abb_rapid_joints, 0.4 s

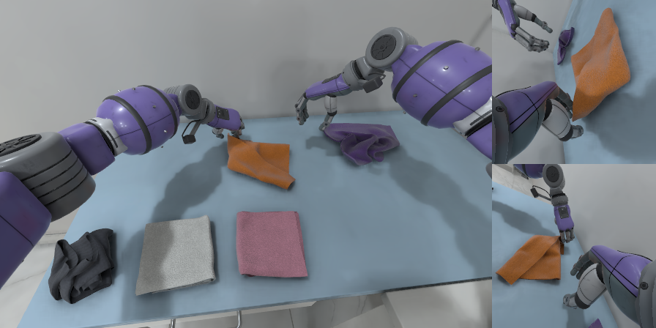R joints 100 45 -58 71 90 -70 -32, 635 -235 941, 0 0 -100, 64 77 0, 41, tips 15 19 124, 21 74 125, 4 75 125, -12 74 122. L joints 104 13 -81 48 94 -40 -70, 717 -2 854, 50 5 -87, -9 100 0, 24, tips 15 -28 125, 21 -66 126, 4 -67 125, -13 -67 121. Torso joints 389. Base. Head -6 46. Camera 180 -8 1269, 69 -7 -72, -10 -100 0
T_ROB_R: MoveAbsJ [100.0,44.9,-58.0,70.6,89.9,-69.9,-31.6], vmax, fine, tool0;
T_ROB_R: g_MoveTo 40.6;
T_ROB_R: Set_thumb [14.9,19.0,124.5];
T_ROB_R: Set_index [21.2,74.2,125.1];
T_ROB_R: Set_middle [4.2,74.9,125.4];
T_ROB_R: Set_ring [-12.3,74.4,122.0];
T_ROB_L: MoveAbsJ [103.7,13.0,-81.4,48.2,93.8,-40.1,-69.7], vmax, fine, tool0;
T_ROB_L: g_MoveTo 23.6;
T_ROB_L: Set_thumb [15.4,-27.8,124.5];
T_ROB_L: Set_index [20.9,-66.3,125.6];
T_ROB_L: Set_middle [3.8,-66.5,125.3];
T_ROB_L: Set_ring [-12.6,-66.8,121.4];
Set_torso [388.9];
Set_base [0.0,0.0,0.0];
Set_head [-5.6,45.9];

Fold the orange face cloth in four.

T_ROB_R: g_MoveTo 40.4;
T_ROB_R: Set_thumb [14.7,19.0,124.1];
T_ROB_R: Set_index [21.3,74.8,125.2];
T_ROB_R: Set_middle [3.7,74.9,124.7];
T_ROB_R: Set_ring [-12.3,74.6,122.1];
T_ROB_L: MoveAbsJ [104.0,13.9,-82.1,50.3,92.8,-39.7,-67.7], vmax, fine, tool0;
T_ROB_L: g_MoveTo 14.2;
T_ROB_L: Set_thumb [15.4,-33.8,124.5];
T_ROB_L: Set_index [20.9,-60.3,125.6];
T_ROB_L: Set_middle [3.8,-61.5,125.2];
T_ROB_L: Set_ring [-12.6,-61.8,121.4];
Set_base [-0.2,0.0,0.0];
Set_head [-5.7,45.9];
